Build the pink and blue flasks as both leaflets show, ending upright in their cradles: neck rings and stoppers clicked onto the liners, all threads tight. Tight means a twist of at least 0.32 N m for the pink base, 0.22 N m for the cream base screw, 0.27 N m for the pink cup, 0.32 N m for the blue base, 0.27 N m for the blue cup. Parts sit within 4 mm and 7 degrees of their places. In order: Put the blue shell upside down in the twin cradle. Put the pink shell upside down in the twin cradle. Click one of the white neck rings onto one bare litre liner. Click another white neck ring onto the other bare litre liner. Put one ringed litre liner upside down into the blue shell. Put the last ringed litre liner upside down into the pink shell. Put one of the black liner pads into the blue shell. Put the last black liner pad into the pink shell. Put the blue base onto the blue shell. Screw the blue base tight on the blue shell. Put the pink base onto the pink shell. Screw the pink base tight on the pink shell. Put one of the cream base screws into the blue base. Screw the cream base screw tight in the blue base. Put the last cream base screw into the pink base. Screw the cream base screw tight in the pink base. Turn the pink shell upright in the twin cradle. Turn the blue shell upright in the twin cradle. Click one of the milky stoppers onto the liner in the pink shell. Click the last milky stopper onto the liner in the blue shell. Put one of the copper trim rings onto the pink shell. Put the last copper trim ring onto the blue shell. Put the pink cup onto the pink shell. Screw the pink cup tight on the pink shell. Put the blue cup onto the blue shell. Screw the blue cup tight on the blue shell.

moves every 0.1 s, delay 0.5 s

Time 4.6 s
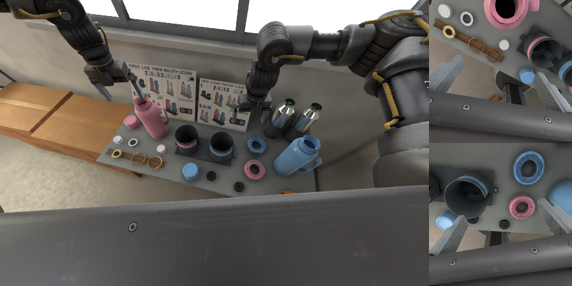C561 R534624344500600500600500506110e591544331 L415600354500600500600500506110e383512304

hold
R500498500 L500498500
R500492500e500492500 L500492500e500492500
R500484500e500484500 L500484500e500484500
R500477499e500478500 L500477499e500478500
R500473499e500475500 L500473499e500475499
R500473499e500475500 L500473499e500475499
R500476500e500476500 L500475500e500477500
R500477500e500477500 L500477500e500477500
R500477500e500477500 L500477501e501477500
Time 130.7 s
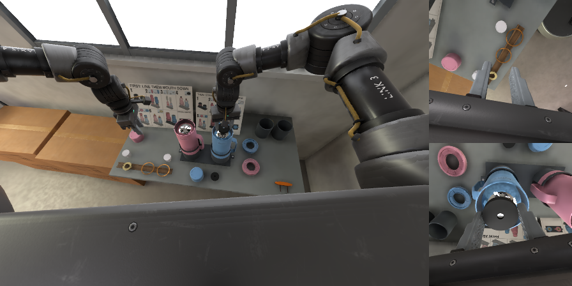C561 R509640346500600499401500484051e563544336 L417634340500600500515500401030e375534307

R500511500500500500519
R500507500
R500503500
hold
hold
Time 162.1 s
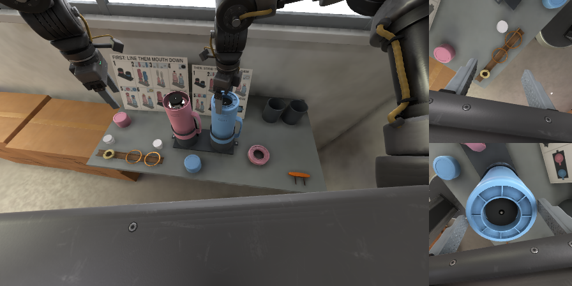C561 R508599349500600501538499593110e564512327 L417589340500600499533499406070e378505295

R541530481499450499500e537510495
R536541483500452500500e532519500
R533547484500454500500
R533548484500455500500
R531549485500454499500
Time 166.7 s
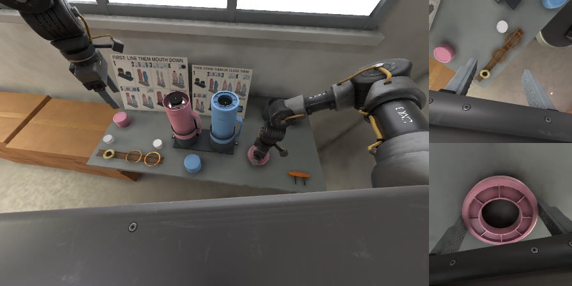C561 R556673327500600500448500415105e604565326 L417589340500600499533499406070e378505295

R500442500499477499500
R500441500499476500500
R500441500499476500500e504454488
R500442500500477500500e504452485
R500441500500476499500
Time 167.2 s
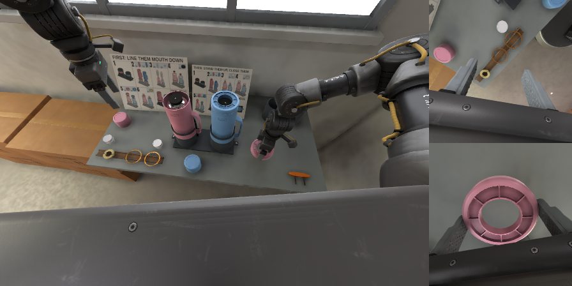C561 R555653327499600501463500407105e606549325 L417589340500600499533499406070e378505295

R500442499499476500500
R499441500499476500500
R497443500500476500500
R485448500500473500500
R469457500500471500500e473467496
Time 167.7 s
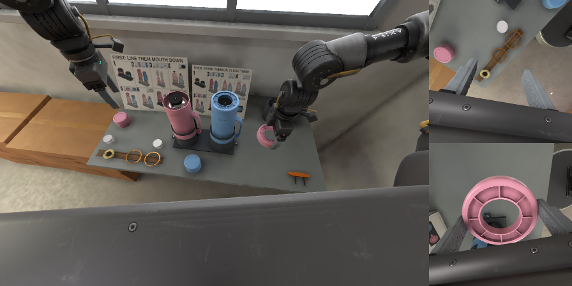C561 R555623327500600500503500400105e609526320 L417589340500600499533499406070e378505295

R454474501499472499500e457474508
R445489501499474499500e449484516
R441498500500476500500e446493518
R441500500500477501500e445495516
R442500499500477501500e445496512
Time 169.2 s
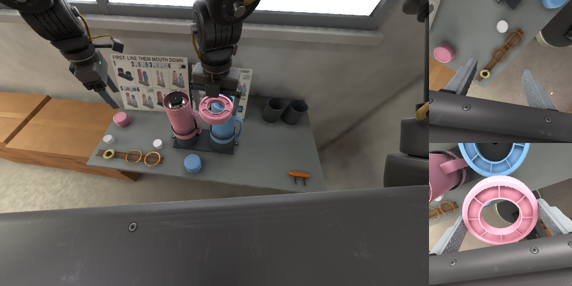C561 R497588327501600499598499479105e556498319 L417589340500600499533499406070e378505295

hold
R500500500500499500500
B508500504
B521500512
B537501519
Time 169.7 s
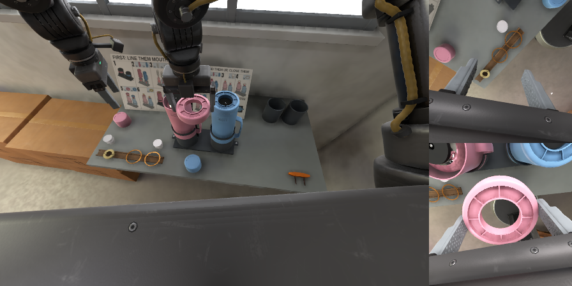C561 R482588327500600500600500498105e542499317 L417589340500600499533499406070e378505295

B549501522
B557501524
B561501528
B559501530
B554501528
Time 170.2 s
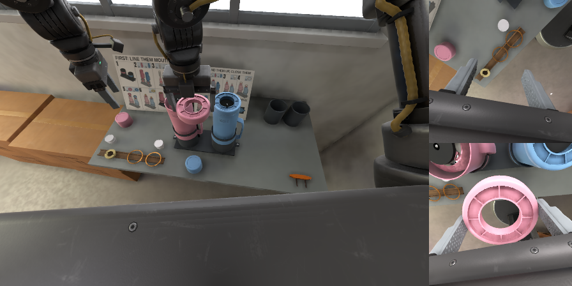C560 R482587328500600500600500499105e541499319 L417588341500600500533500406070e377505297

B543500523
B529500516
B514500508
hold
hold
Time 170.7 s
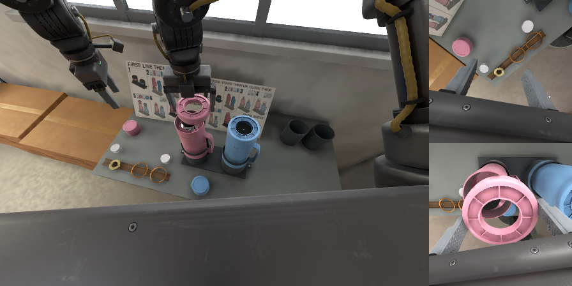C561 R482588327500600499600500499105e542499317 L417589340500600499533499406070e377505294

hold
hold
L499502503500500500500
hold
hold
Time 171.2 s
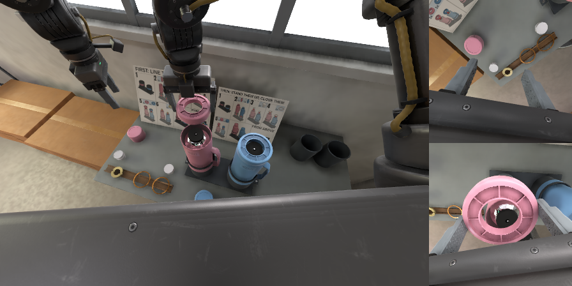C561 R483588327500600499600500499105e542499316 L417589340500600499533499406070e378505294

hold
hold
hold
R500505493
R501511483
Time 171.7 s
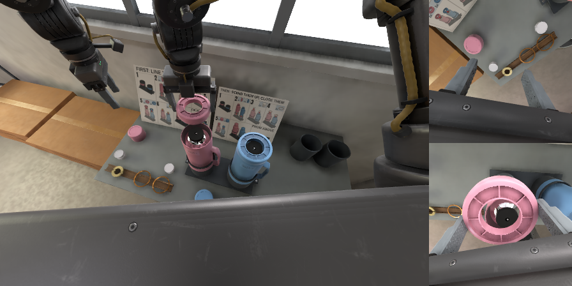C561 R483588327500600500600500499105e542499317 L417589340500600499533499405070e378505294

R502516474
R503518471500501500500
R502517477
R501514486
R500512494
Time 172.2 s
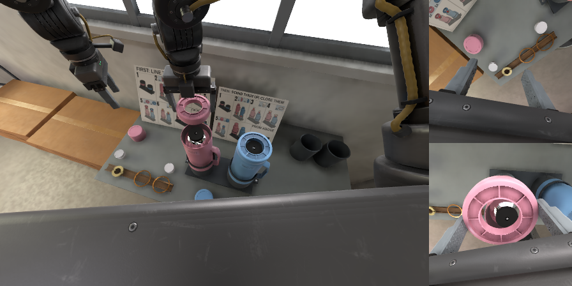C561 R483588326500600500600500499105e542499317 L417589340500600500533500405070e378505295

R500511498
R500510499
R501509499500502500500
R501506500500516500500
R500503501500532500500
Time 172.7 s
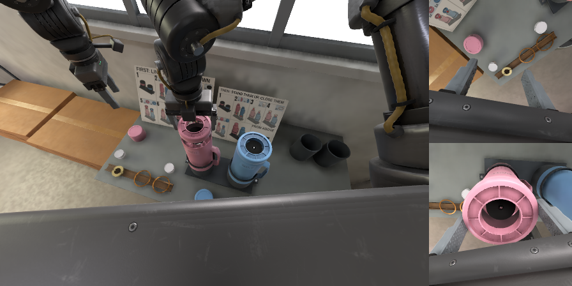C561 R483596315500600500600500498105e541503320 L417589340500600500533500405070e378505295

R500503501500545500500
R500503501500553500500
R501503500500557500500
R501503500500558500500
R501503500500557500500e501508504
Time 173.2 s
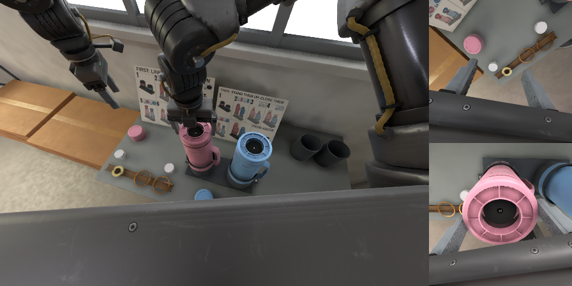C560 R483601315500600500599500490105e540506322 L417589340500600500533500405070e378505295

R500503500500558500500e499501500
R501503500500558500500e499497498
R501503500500557500500
R501503500500557500500
R500503500500557500500e498500500
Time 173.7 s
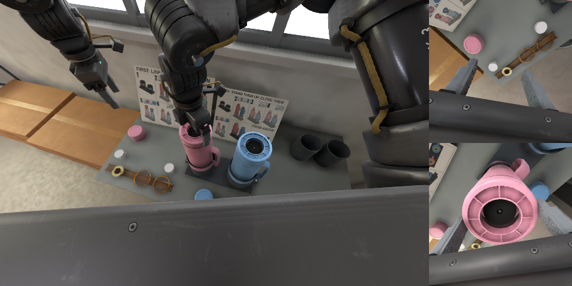C560 R483601315500600500554500416105e541511324 L417589340500600500533500405070e378505295

R501503500500558500500
R501503499500558499500e498502500
R500503500500558499500e498504501
R500503500499558499500e498497498
R501503500500558500500
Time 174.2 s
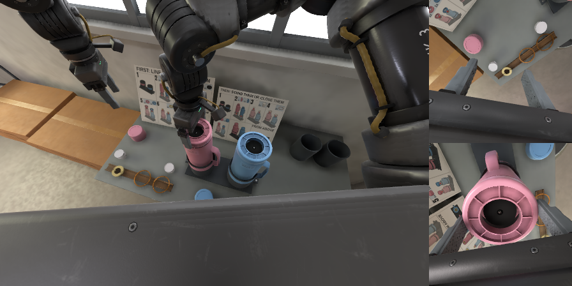C560 R483601315500600500457500410105e541512325 L417589340500600500533500406070e378505295

R501503499500558500500
R500503500500557500500e498499499
R500503500499558500500
R500503499499558500500e499503501
R500502500499558500500e500505502
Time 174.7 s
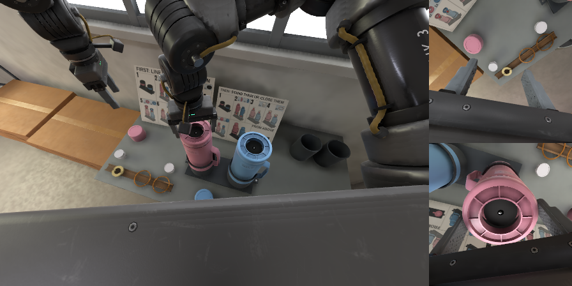C561 R483601315500600500401500490105e541511324 L417589340500600500533500405070e378505295

R500503500499558500500e498498498
R500502500500558500500
R500502500500557500500
R500502500499556500500e500509504
R500502500499552500500e501503502
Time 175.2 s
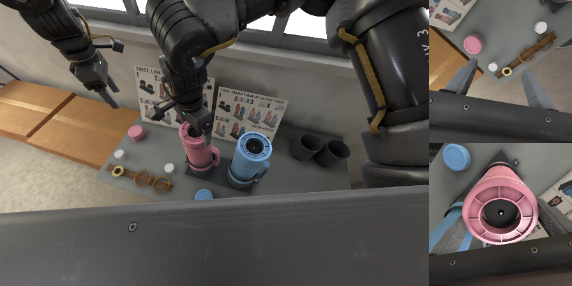C560 R483602315500600500439500580105e541512325 L417589340500600500533500405070e378505295

R500502500499542500500e499495498
R500502500499526500500
hold
hold
hold
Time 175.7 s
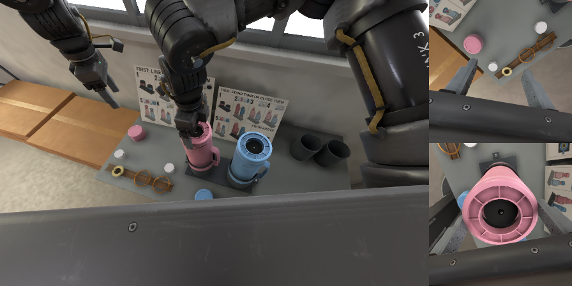C561 R483602315500600500536500593105e541513325 L417589340500600500533500405070e378505295

R500501500499500500506
R499501500500500500510
hold
hold
hold
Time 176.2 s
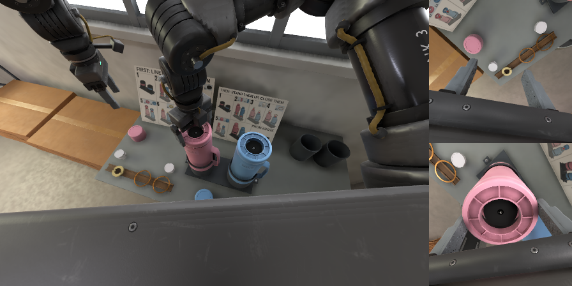C560 R483602315500600500569500573105e540512325 L417589340500600500533500405070e378505295

R500499500499498500500
R500499499499484500500
R500500500500467500500
R500500500500452500500e499491495
R500500500500444500500
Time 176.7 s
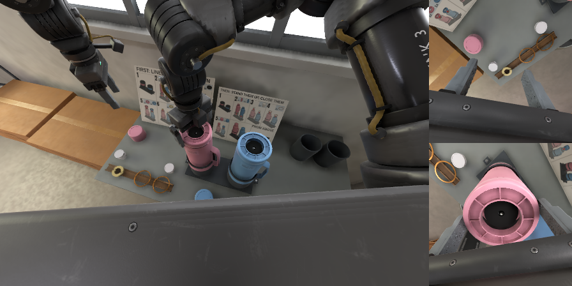C561 R483603315500600500569500573110e540512324 L417589340500600500533500405070e378505295

R500499499500441500500
R501500499500439500500e498489494
R501500500500439500500
R500500500500439501500
R500500500500440501500e498490493
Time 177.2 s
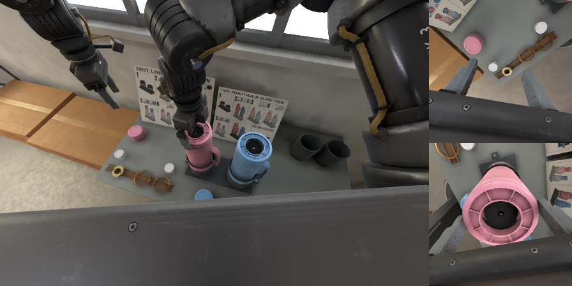C561 R483602315500600500524500597110e540510323 L417589340500600500533500406070e378505295

R500500500500439500500
R500499500500439500500
R500499500500439500500e497490493
R500500500500440500500
R501500500500440500500
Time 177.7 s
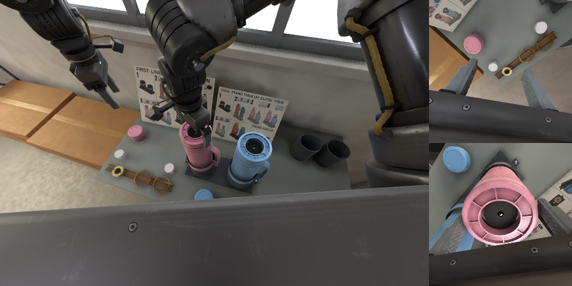C561 R483602314500600500426500568110e539505321 L417589340500600500533500405070e378505295

R500500500500439501500e498490492
R500500500500440501500
R500500500500439500500
R501500500500439500500
R500500500500440500500e496491491
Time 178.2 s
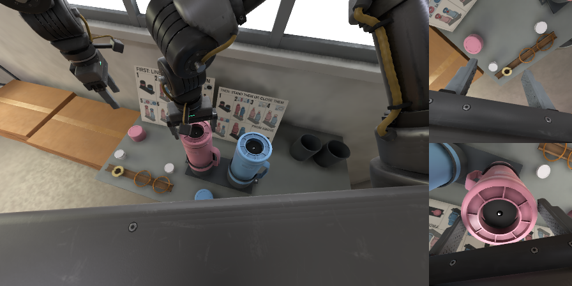C561 R483602315501600500406501467110e537500317 L417589340500600500533500405070e378505295

R500500500500441500500
R500499500500440500500
R500499499500440500500e495491490
R501500500500447500500
R500500500500456500496e501501501
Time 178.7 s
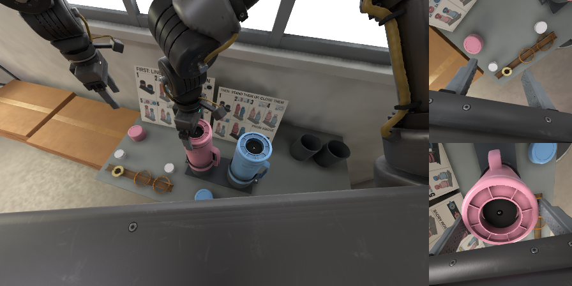C561 R483602315500600500485500401110e535496313 L417589340500600500533500405070e378505295

R500500500500474500500
hold
R501500501500499500500
hold
R500500499500500500496
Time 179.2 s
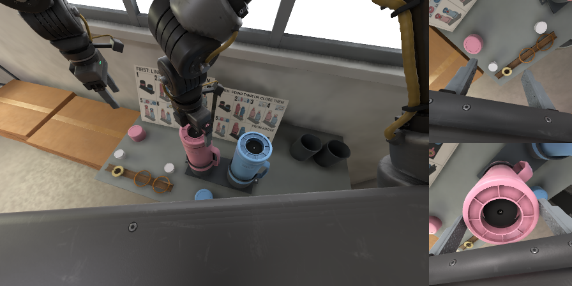C560 R483602315500600500575500434110e532491308 L417589340500600500533500405070e378505295

hold
hold
R500500500500503500500
R500500500500517500496
R500500500500533500500
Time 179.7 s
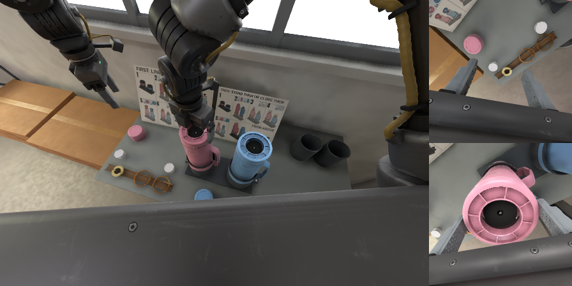C560 R483602315500600500585500447105e533492309 L417589340500600500533500405070e378504295

R500500500500547500500
R500500500500555501500
R500500500500559501500e505507508
R500500500500561500500
R500500499500560500500
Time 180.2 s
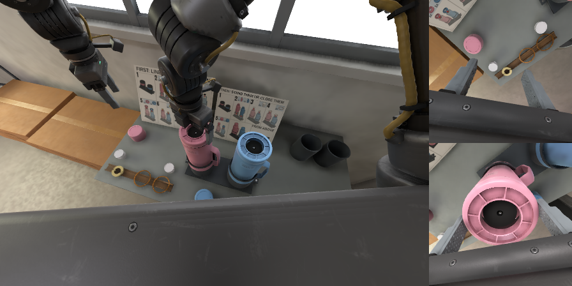C561 R483602315500600500575500434105e533493310 L417589340500600500533500405070e378505295

R500500499500561500500
R500500500500561500500e503509507
R500500500500561500500
R500500499500559500500
R499500499500560500500e503509507
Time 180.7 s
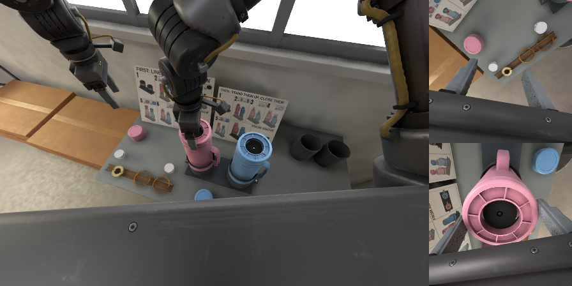C561 R483602315500600500485500401105e536497314 L417589340500600500533500405070e378505295

R499500500500561501500
R499500500500561501500
R499500500500560501500e503510507
R499500500500560501500
R500501500500559501500
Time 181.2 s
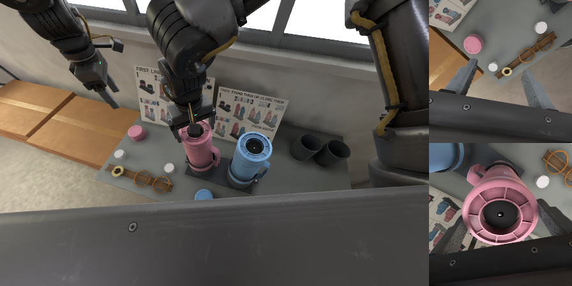C561 R483603315501600501406501466105e537502318 L417589340500600500533500406070e378505295

R500501500500559501500e503509505
R500500500500553500500
R499500499500544500500
R499500499500527500500
hold
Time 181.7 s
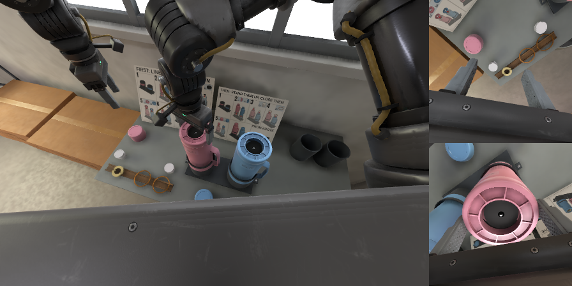C561 R483603315501600500425501567105e538507321 L417589340500600500533500405070e378505295

hold
hold
R500500499500501500510
hold
R500500500500500500500
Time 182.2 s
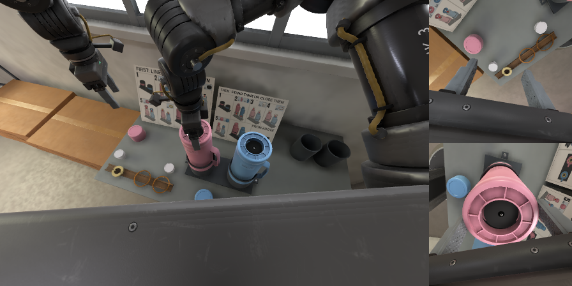C561 R483603315501600500487500599105e539511323 L417589340500600500533500406070e378505295

R500500500
hold
hold
hold
hold
R500490500
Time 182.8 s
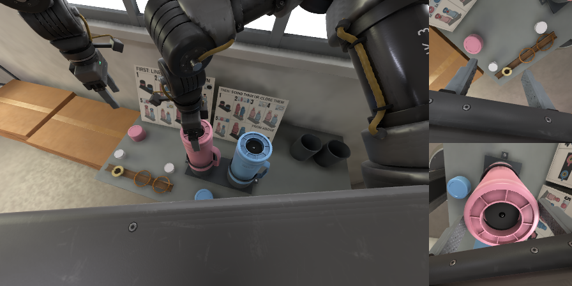C561 R483603315501600500488500599110e539511324 L417589340500600500533500405070e378505295

R502480501500501500460
R510473504499502503460
R521473508497504506460
R535484514495507509460
R545497520494511511460e574511511
R548511521494513511460e576522509
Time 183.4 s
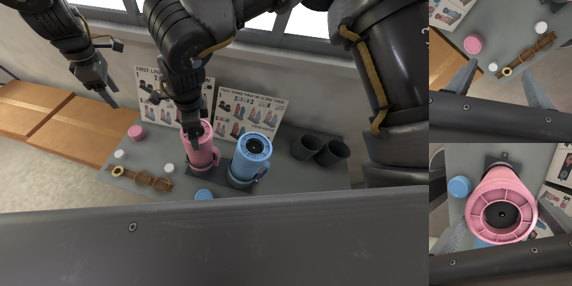C561 R483600315500600500488500599110e540510323 L417589340500600500533500405070e378505295

R546519520494513510460e573528505
R544525518494514509464
R543527517495516509500
R544529516496516508500
R546530517496517507500
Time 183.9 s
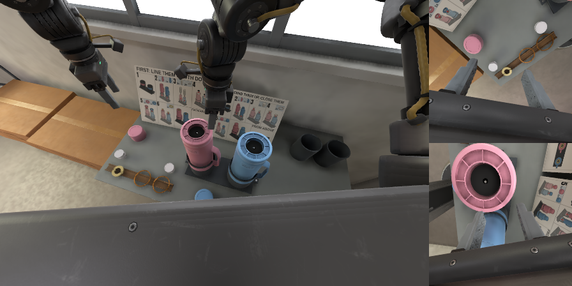C561 R498593321486599494500506600043e564508326 L417589340500600500533500405070e378505295

R547530517497518506500
R546529516497518505500e549527477
R546529515498519504500
R546528514498519503500
R548528513498519502500
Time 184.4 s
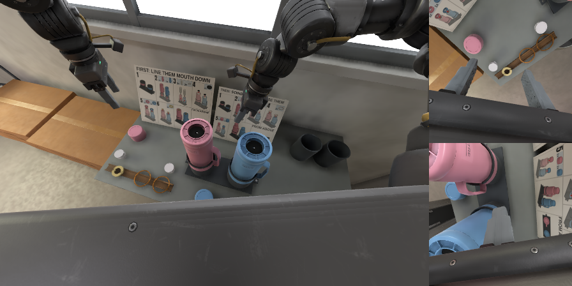C561 R521606330469595492524517596000e599525325 L417589340500600500533500405070e378505295

R549527514499519501500
R550528513499520501500
R550528512499520500500e525513472
R549527512499520499500
R548526513500520499500
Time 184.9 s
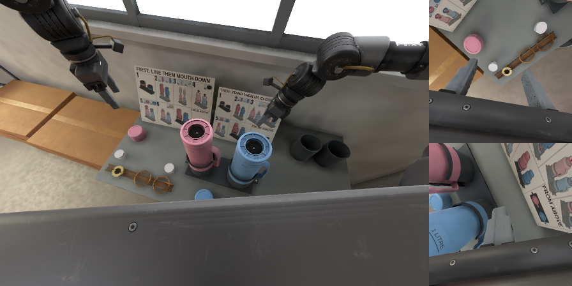C561 R545622338460591499553524582000e624540313 L417589340500600500533500405070e378505295

R548526514500520499500
R548527515501520498500
R548527517501521498500
R548528518501522498500
R549529518500522498500e503508494
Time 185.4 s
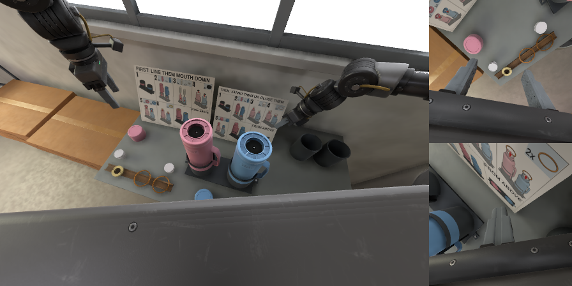C561 R571635345461591511577526558000e638549299 L417588340500600500533500406070e378504295

R549529516499521497500
R547527511496519496500
R545527505493517495500
R541524501491515494500
R538521497489512493500
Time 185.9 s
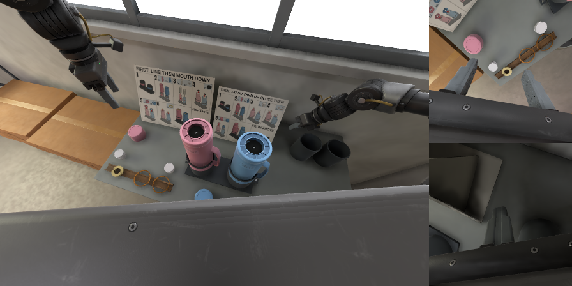C561 R596650353470592525594524525000e644556289 L417588340500600500533500405070e378504295

R536518494487510492500
R535516491485508491500
R530513491486507492500
R523509492489505493500
R513505495
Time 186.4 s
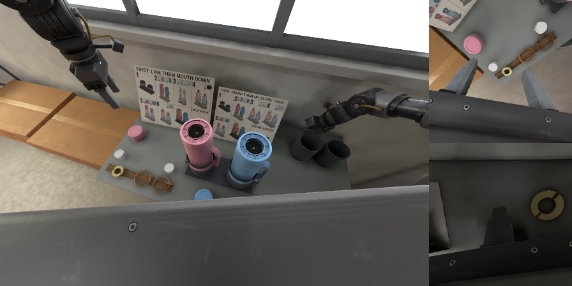C561 R619664357485596522598517493000e643561291 L417589340500600500533500405070e378505295

R505501498498501498500
R501499499499500499500
hold
hold
hold
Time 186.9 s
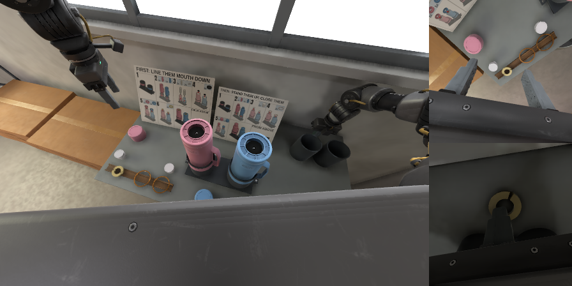C561 R634671353499600501598501479000e635564301 L417589340500600500533500405070e378505295

hold
R501505500e497499503
R502510500e496503503
R502512501
R501511500500501500511
R500507500500502500500
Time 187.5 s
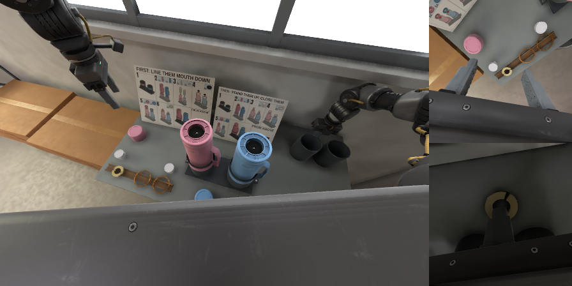C561 R635671352500600500598500479000e634565303 L417589340500600500533500405070e378505295

R499503499500503500500
R500500500500504500500
R500500500500504500500
hold
hold
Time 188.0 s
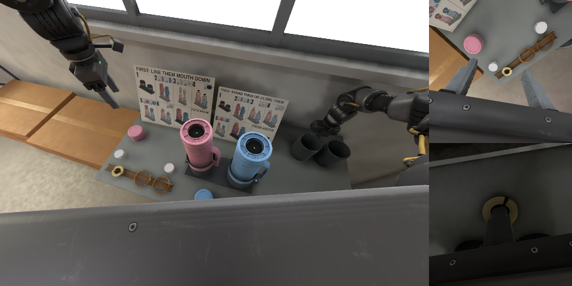C561 R635675353500600500598500479000e632567304 L417589340500600500533500406070e378505295

hold
R499493500501500501500
R497486501502498501500
R489481505507492504500
R479481508512486507500
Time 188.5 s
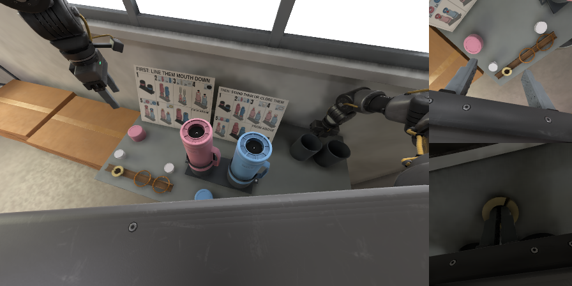C561 R635675353500600500596500473005e632567304 L417589340500600500533500405070e378505295

R472480510516481508500
R468480510518477508500
R465478509518473507500
R462475507518469505500e513490481
R458472502518463503500e510487485
R455470496517457501500e508488487
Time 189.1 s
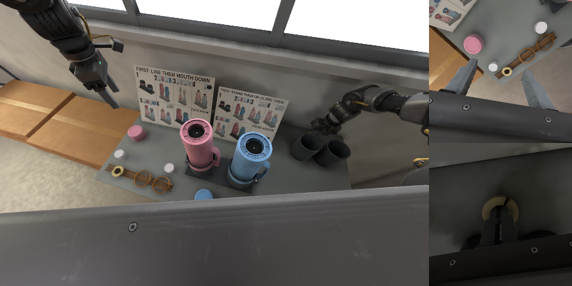C561 R631669354494599508598507484005e638563298 L417589340500600500533500405070e378505295

R455470490516454499500e506490491
R455471484514452497500
R458472480513452497500
R459473478512452497500
R461475479512454497500
